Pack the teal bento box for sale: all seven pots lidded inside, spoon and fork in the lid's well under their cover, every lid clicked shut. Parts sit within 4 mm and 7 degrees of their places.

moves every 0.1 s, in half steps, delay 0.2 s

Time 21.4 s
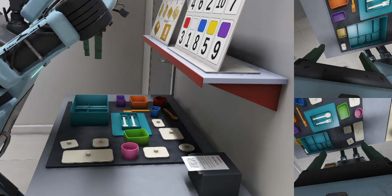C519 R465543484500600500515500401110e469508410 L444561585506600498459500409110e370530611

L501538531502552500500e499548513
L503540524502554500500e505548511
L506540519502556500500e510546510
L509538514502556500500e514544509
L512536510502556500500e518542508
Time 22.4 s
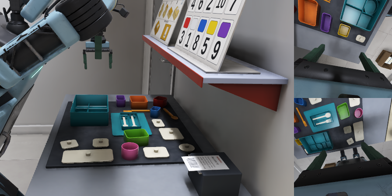C519 R465543484500600500515500401110e469508410 L448581595503600495401502487110e378554616

L519518494506542499500
L519514494506540499500
L515510495504532501500
L511510495502526502500e516506501
L509506496502520502500e511498502
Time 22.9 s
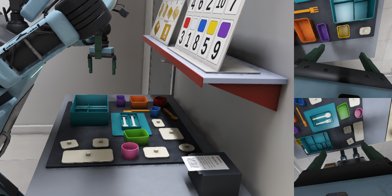C519 R465543484500600500515500401110e469508410 L453586594501600498404501527110e384559616

L506504499502512500500e508502498
L504502499502506500500
hold
hold
hold
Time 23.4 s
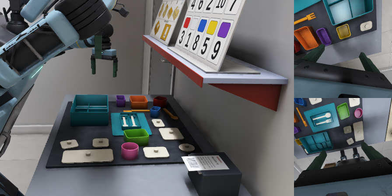C519 R465543484500600500515500401110e469508410 L455587593500600500408500540110e386559616

R502500498 L496502499498500500462
R512502489500502500500 L485518495491500504500
R525506476500504500500 L469538490481500508460
R547508453500508500500 L441554482467502515460
R565508431500512500500 L414560474451502521460
